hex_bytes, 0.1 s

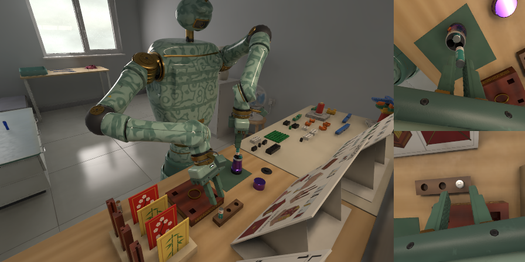R 64 443 428, 32 90 -28, -67 1 -75, 30. L 167 381 652, -1 100 2, -11 2 -99, 13. Base. Camera 533, 0 45 89, 100 -1 0

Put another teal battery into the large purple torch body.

800800800800800800BB48017FB807800800800FFF800800800
